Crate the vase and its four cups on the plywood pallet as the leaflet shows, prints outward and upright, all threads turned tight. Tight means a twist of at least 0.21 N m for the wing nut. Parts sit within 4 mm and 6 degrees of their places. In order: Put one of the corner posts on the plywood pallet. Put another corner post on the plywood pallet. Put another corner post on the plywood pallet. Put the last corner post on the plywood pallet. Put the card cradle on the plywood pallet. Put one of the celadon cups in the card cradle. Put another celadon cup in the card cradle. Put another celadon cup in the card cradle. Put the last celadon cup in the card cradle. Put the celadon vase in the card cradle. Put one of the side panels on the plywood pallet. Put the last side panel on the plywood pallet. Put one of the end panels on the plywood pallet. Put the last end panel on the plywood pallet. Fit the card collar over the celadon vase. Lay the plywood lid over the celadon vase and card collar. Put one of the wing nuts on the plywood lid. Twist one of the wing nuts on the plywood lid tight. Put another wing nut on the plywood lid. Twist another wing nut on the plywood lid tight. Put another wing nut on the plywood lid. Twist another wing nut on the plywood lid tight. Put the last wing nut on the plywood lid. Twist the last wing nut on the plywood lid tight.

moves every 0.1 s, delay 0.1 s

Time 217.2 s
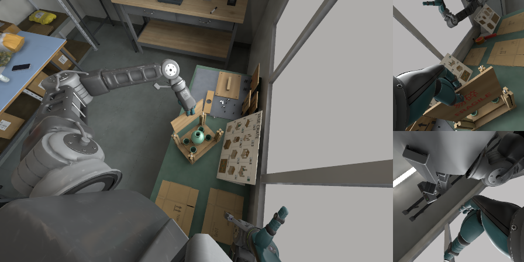C569 R549574224532429562469430436096t515488623i521606624m504606625r487607622e511631128 L492647334502600500435502576001t515460625i524444625m506445625r490457556e396589323 E545569

hold
hold
hold
hold
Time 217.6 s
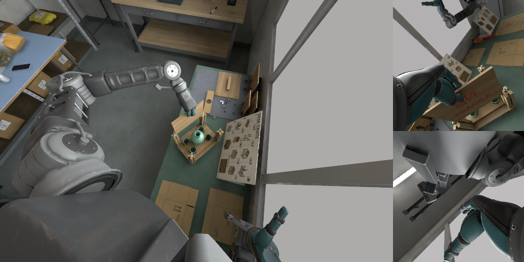C569 R549574224532429562469430436096t515488623i521606624m504606625r487607622e511631128 L493649334502600499437502577001t515460625i524444625m506445625r490457556e397590323 E545569

hold
hold
L499500500
L499500499500499501500
L499501500
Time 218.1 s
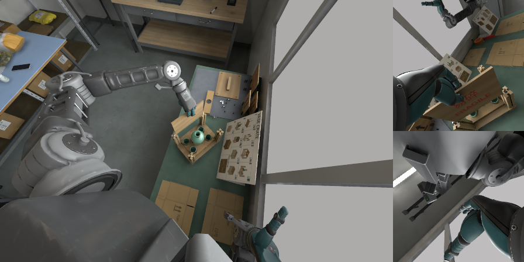C569 R549574224532429562469430436096t515488623i521606624m504606625r487607622e511631128 L493649334502600499437502577001t515460625i524444625m506445625r490457556e397590323 E545569

L500502500
L500504500
L500505500
L500505500
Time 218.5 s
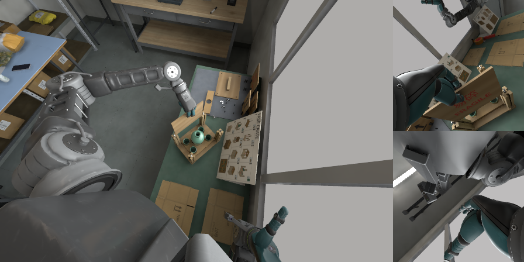C569 R549574224532429562469430436096t515488623i521606624m504606625r487607622e511631128 L492650334501600499436502577001t515460625i524444625m506445625r490457556e397591323 E545569

L500505500
hold
hold
hold
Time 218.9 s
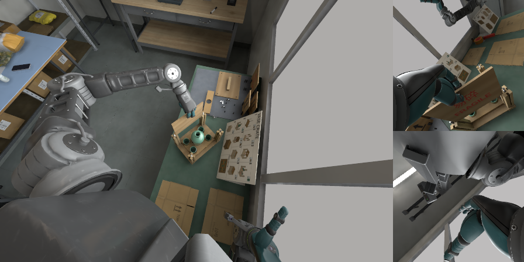C569 R549574224532429562469430436096t515488623i521606624m504606625r487607622e511631128 L492652334501600499436502577001t515460625i524444625m506445625r490457556e397591323 E545569

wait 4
L500509500
L500521500
L500534500
L500542501
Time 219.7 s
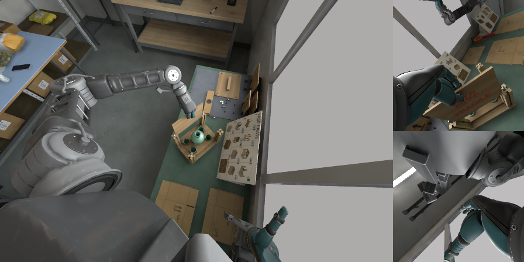C569 R549574224532429562469430436096t515488623i521606624m504606625r487607622e511631128 L492658334501600499436502577001t515460625i524444625m506445625r490457556e399595322 E545569

L500547500
L501548500
L501545500
L500540500
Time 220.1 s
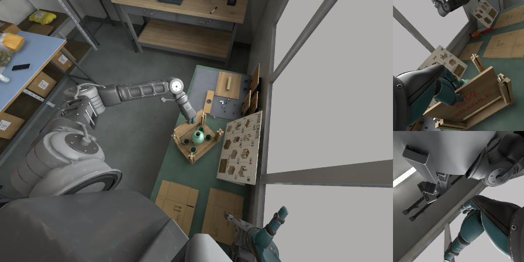C569 R549574224532429562469430436096t515488623i521606624m504606625r487607622e511631128 L493677334501600498436502577001t515460625i524444625m506445625r490457556e403605319 E545569

L500531500i498510496m500509496
L500523500
L500514501
L499509500
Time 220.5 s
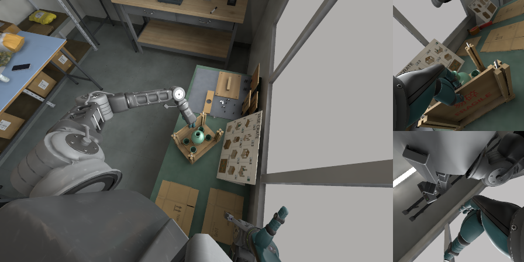C569 R549574224532429562469430436096t515488623i521606624m504606625r487607622e511631128 L493689334501600498436502577001t515460625i524445625m507445626r490457556e406609317 E545569

L500504500
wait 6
L500500500
L500499500
hold
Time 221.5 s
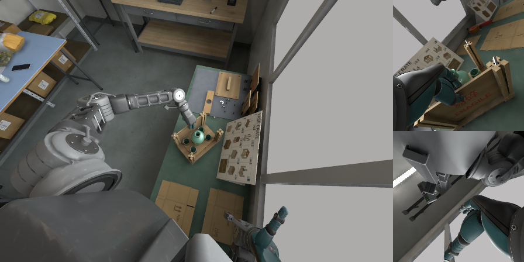C569 R549574224532429562469430436096t515488623i521606624m504606625r487607622e511631128 L492690334501600499436502577001t515460625i524445625m507445626r490457556e406610317 E545569

hold
L501501499500499500500
L501502499
hold
L500502500
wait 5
L500500500
L500499499
hold
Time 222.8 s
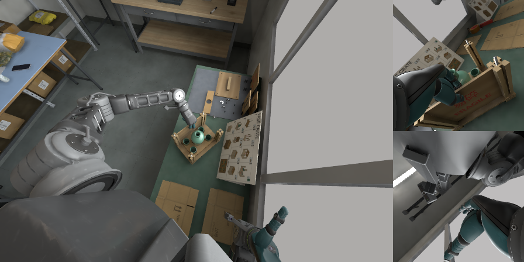C569 R549574224532429562469430436096t515488623i521606624m504606625r487607622e511631128 L493690334501600499435502576001t515460625i524445625m507445626r490457556e406610317 E545569

L501500499500499500500
L501501500
L500502500
L500502500
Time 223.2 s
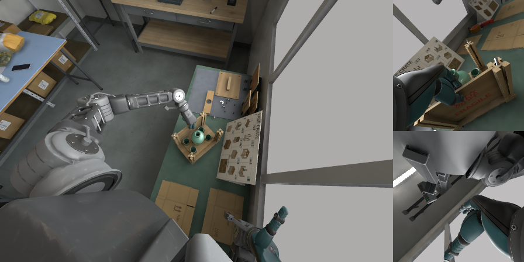C569 R549574224532429562469430436096t515488623i521606624m504606625r487607622e511631128 L493690333501600499435502576001t515460625i524445625m507445626r490457556e406610317 E545569

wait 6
Lt501490497i499505498m499505498
Lt500499500i500501500m500501500
Lt500502500i500498500m500498500
Lt500504500i500496500m500496500
Lt500508499i500492500m500492499r500501502
Lm500494499r500502506
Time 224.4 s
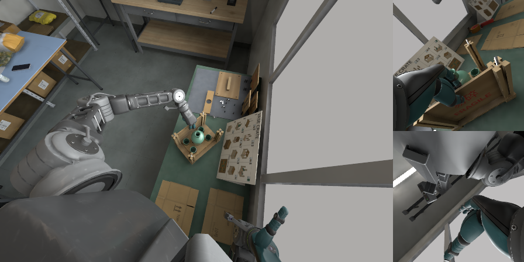C569 R549574224532429562469430436096t515488623i521606624m504606625r487607622e511631128 L493691333501600499435502576008t515464625i524442625m507441626r490457556e406610317 E545569

Lt500504499i500498500m500497500r500502508
hold
L500496500t500499500m500501500r500501504
L500489500
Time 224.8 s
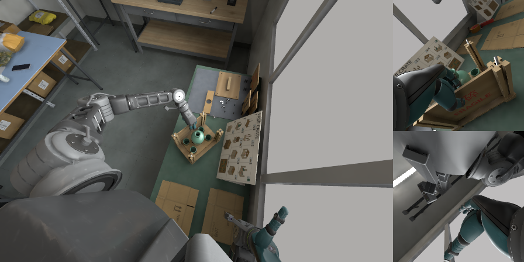C569 R549574224532429562469430436096t515488623i521606624m504606625r487607622e511631128 L493690333501600499435502576017t515469624i524438625m507437625r490460564e406610317 E545569

L500479500r500500502e493487506
L500470500
L500468501
L499475500
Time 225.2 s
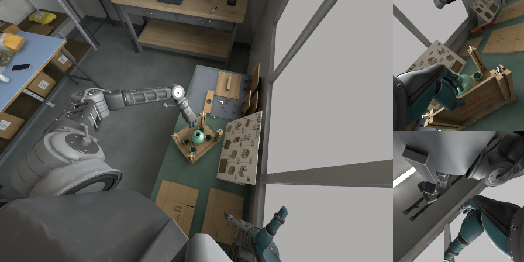C569 R549574224532429562469430436096t515488623i521606624m504606625r487607622e511631128 L493679334501600499435502576016t515469624i524438625m507438625r490460566e403604319 E545569

L499486499
hold
L500499500
hold
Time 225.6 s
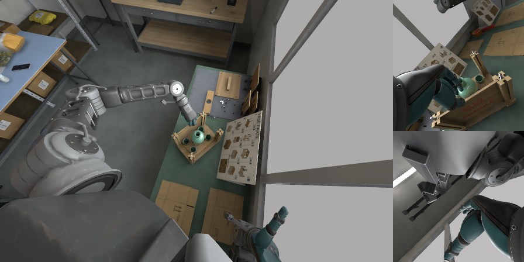C569 R549574224532429562469430436096t515488623i521606624m504606625r487607622e511631128 L493676333501600499435502576016t515469624i524438625m507438625r490460566e402602320 E545569

hold
R500498500 L501498500
R500492500e500491500 L501492500e501491500
R500483500e500482500 L500483500e500482500
R500476500e500477500 L500475501e499476500
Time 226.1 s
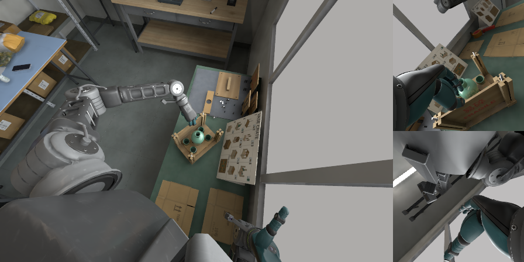C569 R548574224532428562469430436096t515488623i521606624m504606625r487607622e511631127 L492675333501600499434502575016t515469624i524438625m507438625r490460566e401602319 E545569

R500473500e500478500 L500473500e499476501
R500475500e500478500 L500475500e499477501
R500478500e500478500 L500478500e500478500
R500481500e500478500 L500481500e501480500
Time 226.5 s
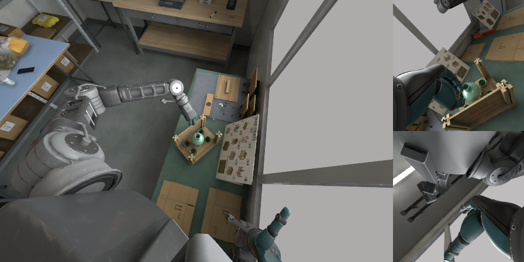C569 R547578225532428562469430436096t515488623i521606624m504606625r487607622e509638128 L491679334501600499435502576016t515469624i524438625m507438625r490460566e399608321 E545569

R500486500e500479500 L500486500e502482499
hold
R500499500
hold
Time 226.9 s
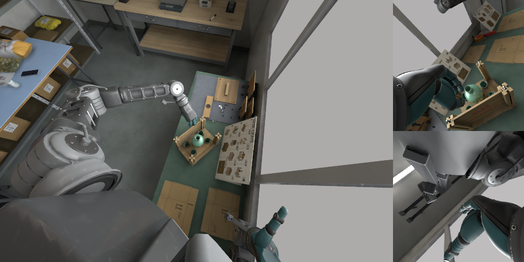C569 R545578225532429562469430436096t515488623i521606624m504606625r487607622e508635128 L488680334501600499434502575016t515469624i524438625m507438625r490460566e397606319 E545569

hold
hold
B501501499
B505503496
B512507491
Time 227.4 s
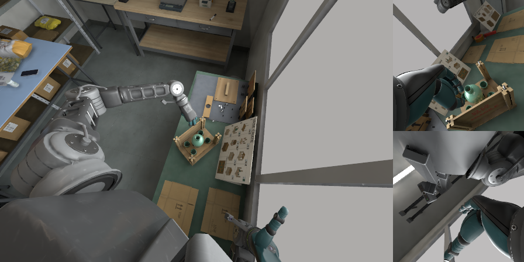C569 R545574224532429562469430436096t515488623i521606624m504606625r487607622e508631128 L489676333501600499435502576016t515469624i524438625m507438625r490460566e398603320 E545569

B520512486
B527517480
B534521475
B540525470
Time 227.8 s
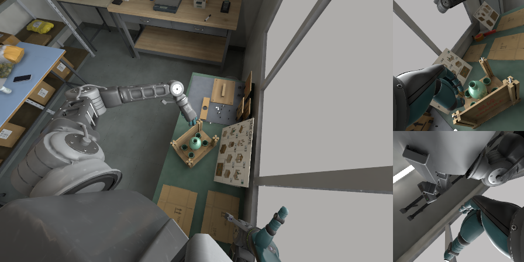C569 R547576227533429562468430436096t515488623i521606624m504606625r487607622e507633133 L492678337501600499436502577016t515469624i524438625m507438625r490460566e403604328 E545569

B546530465
B550534461
B553539459
B554543457
